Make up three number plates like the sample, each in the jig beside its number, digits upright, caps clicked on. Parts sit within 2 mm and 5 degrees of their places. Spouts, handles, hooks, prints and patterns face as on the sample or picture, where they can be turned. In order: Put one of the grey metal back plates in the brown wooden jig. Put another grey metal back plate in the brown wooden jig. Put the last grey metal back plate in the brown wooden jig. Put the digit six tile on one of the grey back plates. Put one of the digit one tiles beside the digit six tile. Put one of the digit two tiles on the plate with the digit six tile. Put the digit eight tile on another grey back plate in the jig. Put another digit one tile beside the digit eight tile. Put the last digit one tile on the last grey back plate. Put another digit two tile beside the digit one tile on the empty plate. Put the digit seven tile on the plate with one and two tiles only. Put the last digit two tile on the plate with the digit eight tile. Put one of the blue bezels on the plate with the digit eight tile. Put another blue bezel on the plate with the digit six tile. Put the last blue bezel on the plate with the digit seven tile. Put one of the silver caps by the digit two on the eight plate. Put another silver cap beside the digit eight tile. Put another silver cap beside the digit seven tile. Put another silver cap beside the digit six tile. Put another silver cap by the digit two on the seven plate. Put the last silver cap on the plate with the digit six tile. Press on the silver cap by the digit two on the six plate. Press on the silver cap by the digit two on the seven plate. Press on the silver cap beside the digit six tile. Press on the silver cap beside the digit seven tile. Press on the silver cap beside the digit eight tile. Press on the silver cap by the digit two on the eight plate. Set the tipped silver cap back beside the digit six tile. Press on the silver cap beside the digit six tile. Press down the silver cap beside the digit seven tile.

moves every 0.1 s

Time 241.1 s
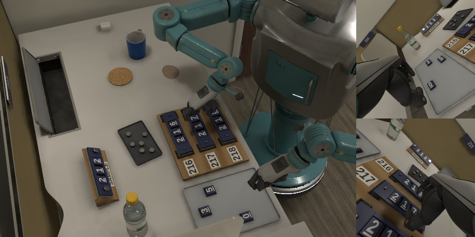C552 R524789474500600500406500467038t515511613i515584615m506544574e496735534 L568769396500600500595500532022t516479607i516427608m507456574e662739402

Rt501484512i500518511
Rt500481508i501516507
Rt498484503
Rt501491500i501506499
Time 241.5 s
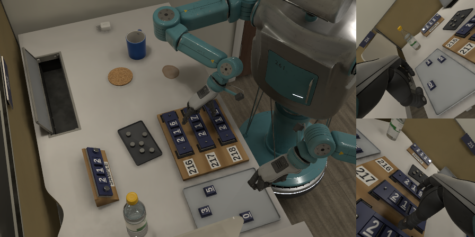C552 R524789474500600500406500467068t516490624i515603624m506544574e496735534 L568768396500600500595500532022t516479607i516427608m507456574e662739402

Rt499496499
hold
Ri500501500
hold
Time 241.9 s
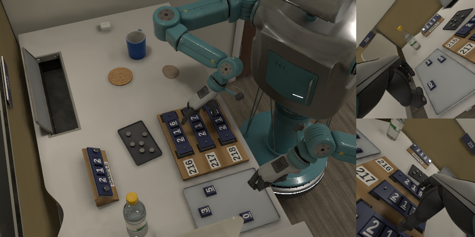C552 R524789474500600500406500467072t515488623i515607623m506544574e496735534 L568769396500600500595500532022t516479607i516427608m507456574e662739402

hold
hold
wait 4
R497500498500498500500t500506502i500498501
R492500495500496500500t500514502i500493502
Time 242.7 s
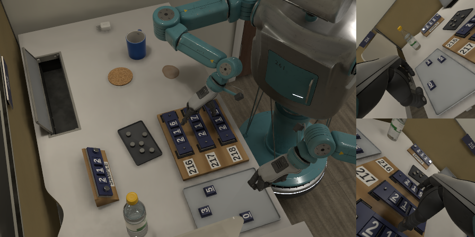C552 R523789474500600500406500465069t515491623i515605624m506544574e496735535 L568769396500600500595500532022t516479607i516427608m507456574e662739402

R488500493500494500500t500517502i500489502
R485501492500493500500t500513500i500488501
R482501491500492500500t500510500i500488500
R480501489500491500500t500510500i500490500
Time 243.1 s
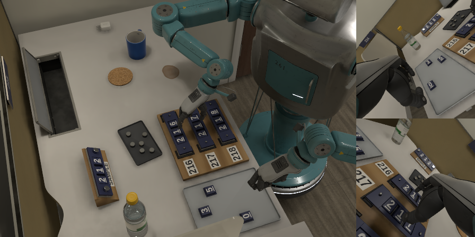C552 R516789470500600500411500455044t515507625i515590626m506544574e495734539 L568769396500600500595500532022t516479607i516427608m507456574e662739402

R478501487500490500500t500514500i500489500
R476501487500489500500t500513500i500489500
R476501487499489500500t500510500i500490500e498496512
R476501487499489500500t500509500i500488500
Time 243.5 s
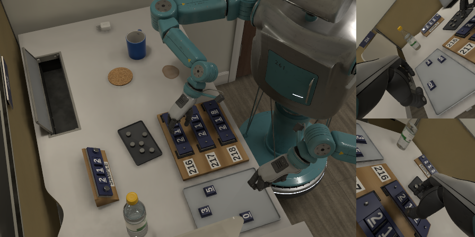C552 R506790464500600500419500441024t515521625i515577626m506544574e494733544 L568768396500600500595500532022t516479607i516427608m507456574e662739402

R476501487500489500500t500504500
R476502487500489500500t501506498i501491498
R476502487499489500500t500501500i500497500
R476502487499489500500t500503499i500496499
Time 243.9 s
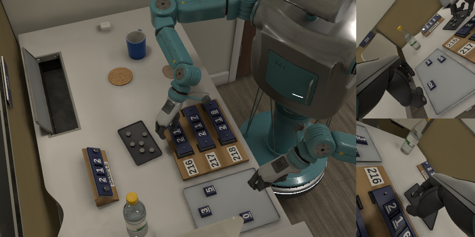C552 R496790459500600500430500429014t515527624i516568625m506544574e493733547 L568769396500600500595500532022t516479607i516427608m507456574e662739402

R476502487500489500500t501512497i501487497m500500498
R477503487500489500500t500501500i499498500m500500501
R478506488499490501500t500506499i500494499m500500499e500500497
R480508489499491501500t499494502i499506502m500500502
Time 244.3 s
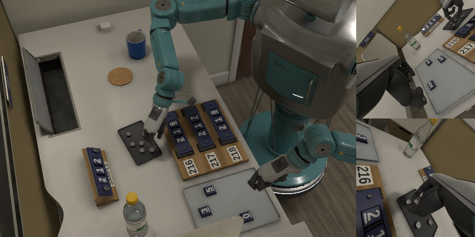C552 R486793453500600500442500419006t515532623i516561624m507544573e493734546 L568769396500600500595500532022t516479607i516427608m507456574e661739402

R484510491500493500500
R490512494500495500500
R495512497500497500500
R498510500
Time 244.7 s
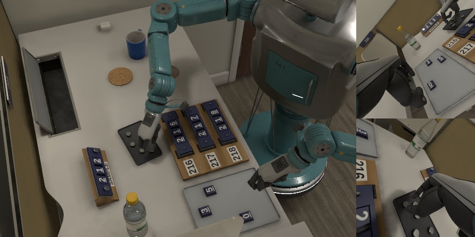C552 R482797451500600500447500415012t515528624i515566625m507544575e494736544 L568768396500600500595500532022t516479607i516427608m507456574e661739402

R500507500
hold
R500500500
hold
R500500500500499500500
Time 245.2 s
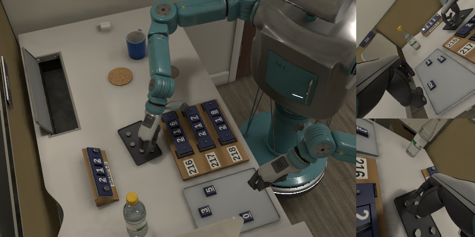C552 R482798451500600500447500415012t515528625i515566625m507544575e494736544 L568768396500600500595500532022t516479607i516427608m507456574e661739402

R501501500499494500500
R501503501499489500500
R501506501500488500500
R501509501500491500500
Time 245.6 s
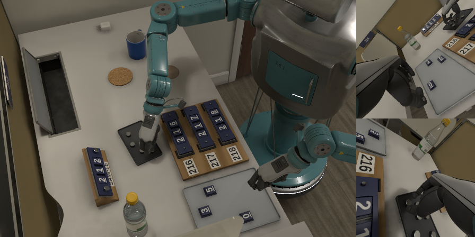C552 R482800451500600500460500408012t515528625i515566625m507544575e493737545 L568768396500600500595500532022t516479607i516427608m507456574e661739402

R501510500500495500500
R500509500
R500506500
R500504500
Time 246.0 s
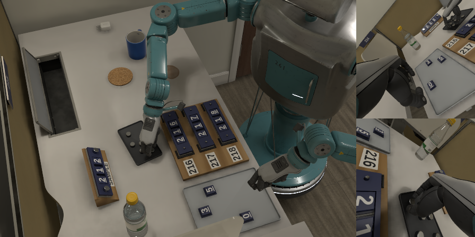C552 R482803451500600500463500407012t515528625i515566625m507544575e494739545 L568769396500600500595500532022t516479607i516427608m507456574e661739402

hold
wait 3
Rt500506500i500495500
R500499500
Rt500506500i500495500
